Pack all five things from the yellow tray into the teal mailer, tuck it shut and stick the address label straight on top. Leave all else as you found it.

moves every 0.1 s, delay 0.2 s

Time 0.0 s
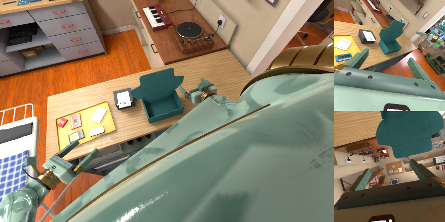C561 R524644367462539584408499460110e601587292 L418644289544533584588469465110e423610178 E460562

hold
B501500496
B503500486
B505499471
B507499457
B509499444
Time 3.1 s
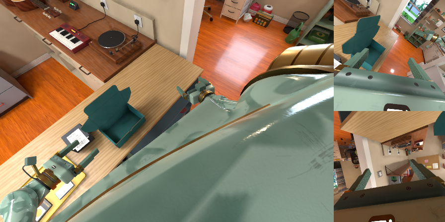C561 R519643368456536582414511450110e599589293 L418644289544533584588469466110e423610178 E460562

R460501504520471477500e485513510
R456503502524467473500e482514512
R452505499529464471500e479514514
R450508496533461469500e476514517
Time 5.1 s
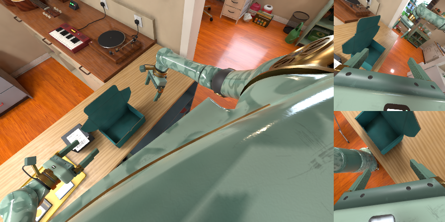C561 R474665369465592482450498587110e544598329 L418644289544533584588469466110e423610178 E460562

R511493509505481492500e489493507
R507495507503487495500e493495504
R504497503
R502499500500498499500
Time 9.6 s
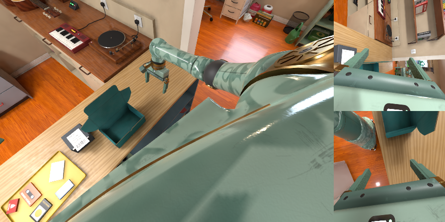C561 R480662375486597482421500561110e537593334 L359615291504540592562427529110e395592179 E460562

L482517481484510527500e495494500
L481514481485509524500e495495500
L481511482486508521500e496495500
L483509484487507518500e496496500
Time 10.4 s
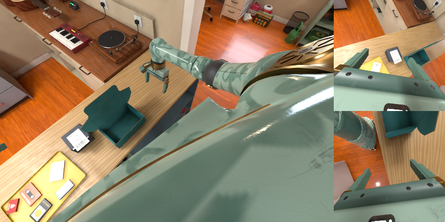C561 R480662375486597482421500561110e537593334 L346626278488571569596490526110e392588179 E460562

L495501495497501504500e499499500
hold
hold
L501499500500500500500
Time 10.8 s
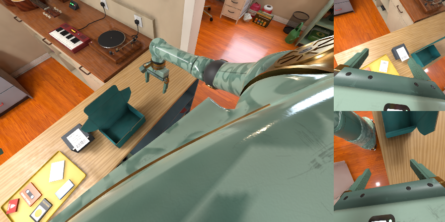C561 R480662375486597482421500561110e537593334 L343627275484574565597500524110e392588179 E460562

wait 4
L500501500
R500499500 L500502500
Re503504500 L500504500e497500498
L500505499e496501497
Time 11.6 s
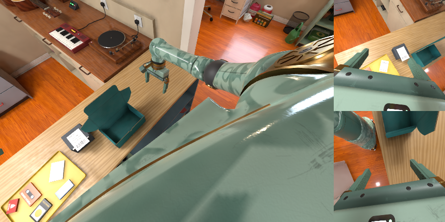C561 R480662375486597482421500561110e537593334 L343627275484574565597500524110e392588179 E460562

Re504508501 L501507499e497504498
Re504507501 L501507500e498505499
Re505509502 L501509500e498507499
Re505509502 L500510500e498508499
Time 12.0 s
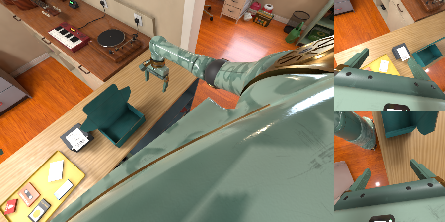C561 R480659375486597482421500561110e538592334 L343627275484574565597500524110e391586178 E460562

Re505510502 L500512500e498510499
Re505511502 L500513499e498511499
R500499499e505512503 L500515499e498512499
Re505512503 L500515500e498513499
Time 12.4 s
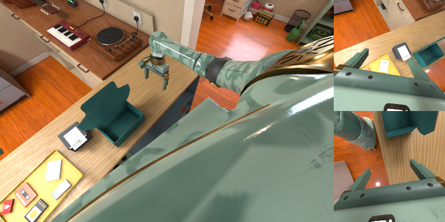C561 R480653375486597482421500561110e540592335 L343627275484574565597500524110e390585177 E460562

Re505513504 L500516500e498515500
Re505514505 L501518500e498516499
Re504514505 L501519500e498517499
Re504514505 L500520499e498518499
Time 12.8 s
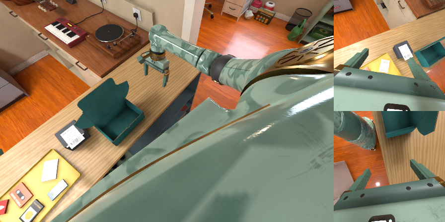C561 R480647374486597482421500561110e542590336 L343627275484574565597500524110e389583177 E460562

R500499500e504514506 L500520499e498519499
Re504514506 L500521500e498520499
Re504514507 L500521500e498520500
Re504513507 L500522500e498520499
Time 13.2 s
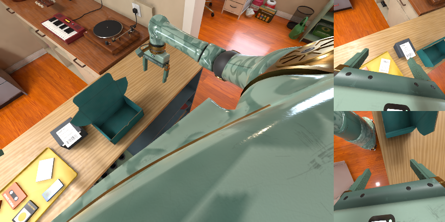C561 R480638374486597482421500561110e544587338 L343627274484574565597500524110e389582176 E460562

Re504513507 L501523500e498520499
Re503513507 L501523500e499520500
Re503512507 L500523499e499520500
Re503511508 L500524499e499520500
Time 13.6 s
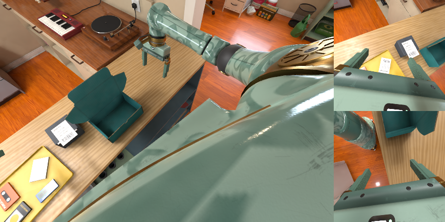C561 R481629374486597482421500561110e546584341 L344627274484574565597500524110e389581175 E460562

Re503511508 L500524500e498520500
Re503511508 L500522500e498520500
Re503510508 L500521500e498520499
Re502510508 L500521499e498520499
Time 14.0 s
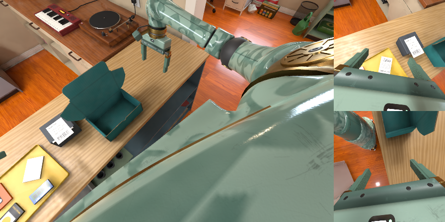C561 R481620373486597482421500561110e548580343 L344629273484574565597500524110e389580175 E460562

R501499501e502510508 L500521499e498520499
Re502510508 L501521500e498520499
Re502509508 L501521500e498520500
R500500500e502508508 L500520500e498519500
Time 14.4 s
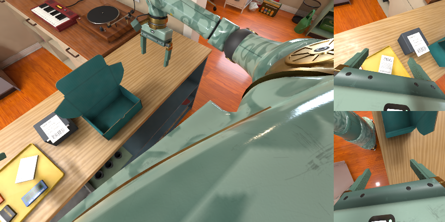C561 R482610372486597482421500561110e550575346 L345628272484574565597500524110e389580173 E460562

R500500500500501500500e502508508 L500520500e497518499
Re502509508 L500520500e497519499
Re501508508 L500520499e497519499
Re501508508 L500519499e497519499
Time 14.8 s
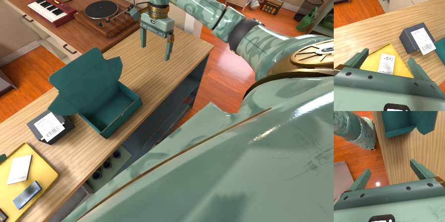C561 R484600370486598483421500561110e552569348 L346628271484574565597500524110e389580171 E460562

Re501508508 L501518500e497518499
Re501507508 L500517500e497518499
Re500506507 L500516500e497516499
Re500506506 L501516500e497514499
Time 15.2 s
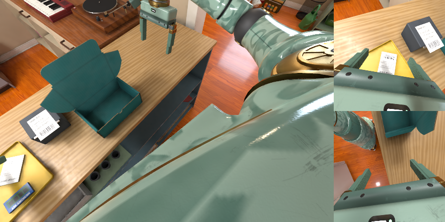C561 R485592369486597483421500561110e554564349 L348627269484574565597500524110e390577169 E460562

Re500505505 L501514500e498512500
R501501500e500505504 L500513499e498511500
Re500504504 L500511499e498510500
Re499504504 L500511500e498509500
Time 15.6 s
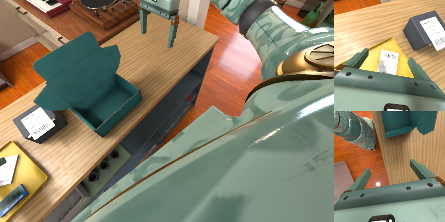C561 R486585367486597483421500561110e555559350 L349627268484574565597500524110e390577167 E460562

Re499503503 L500509500e498508500
L500507500e499507500
L501505499e499505500
L501504499e499503500
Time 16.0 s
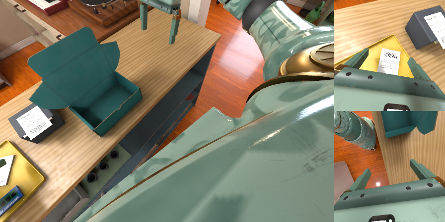C561 R487581366486597482421500561110e556556351 L350627267484574565597500524110e390576166 E460562

L500503500e499502500
L500502500
hold
R500500500
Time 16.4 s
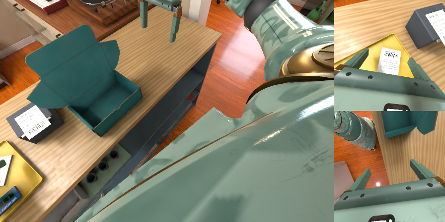C561 R488579366486597482421500561110e557555351 L350626266484574565597500524110e390576165 E460562

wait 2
E503500
E518498
E547495
E581492
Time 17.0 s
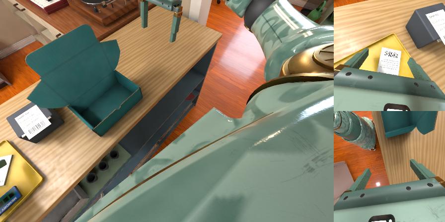C561 R488579366486597482421500562110e557555351 L351626267484574565597500523110e389576166 E460562

E613489
E635487
E646486
E643486
